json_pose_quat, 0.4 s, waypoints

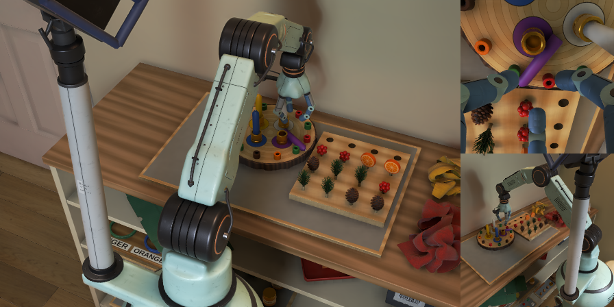R 582 40 145, 3 1 -100, 91 -41 2, 40, tips 0 -28 146, 24 14 147, -24 14 147. Base. Camera -690 -456 1258, 64 35 -68, 45 -89 -4
{"arm": {"position": [0.582, 0.040, 0.145], "rotation": [0.005, 0.840, 0.543, 0.014], "gripper": 0.040, "thumb": [0.000, -0.028, 0.146], "index": [0.024, 0.014, 0.147], "middle": [-0.024, 0.014, 0.147]}, "base": [0.000, 0.000, 0.000]}

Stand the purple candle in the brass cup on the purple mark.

{"arm": {"position": [0.584, 0.031, 0.132], "rotation": [0.008, 0.583, 0.812, 0.007], "middle": [-0.024, 0.014, 0.146]}}
